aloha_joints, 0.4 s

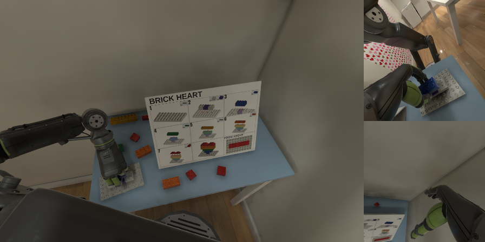R joints 109 17 -59 64 -118 104 -141, 585 -110 550, -1 0 -100, 100 0 -1, 96, tips 15 -12 123, 21 106 124, 4 106 125, -13 107 122, -28 104 102. L joints 14 71 -41 118 96 -87 -108, 221 295 69, 1 0 -100, 81 59 1, 27, tips 15 -25 124, 24 -67 125, 7 -67 125, -10 -41 57, -22 -41 51. Torso joints 472. Base. Camera 94 20 652, 58 15 -80, 25 -97 0
[0.248, 1.237, -0.722, 2.059, 1.674, -1.519, -1.893, 0.28, 0.015, -0.025, 0.124, 0.024, -0.067, 0.125, 0.007, -0.067, 0.125, -0.010, -0.041, 0.057, -0.022, -0.041, 0.051, 1.894, 0.292, -1.032, 1.125, -2.051, 1.815, -2.453, 1.00, 0.015, -0.012, 0.123, 0.021, 0.106, 0.124, 0.004, 0.106, 0.125, -0.013, 0.107, 0.122, -0.028, 0.104, 0.102, 0.472, 0.000, 0.000, 0.000]

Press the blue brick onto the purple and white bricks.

[0.244, 1.217, -0.736, 2.044, 1.654, -1.524, -1.907, 0.13, 0.016, -0.037, 0.121, 0.023, -0.062, 0.124, 0.006, -0.061, 0.123, -0.010, -0.042, 0.057, -0.021, -0.041, 0.052, 1.894, 0.292, -1.032, 1.126, -2.051, 1.815, -2.453, 1.00, 0.015, -0.012, 0.123, 0.021, 0.106, 0.124, 0.004, 0.106, 0.125, -0.013, 0.107, 0.122, -0.028, 0.104, 0.102, 0.472, 0.000, 0.000, 0.000]
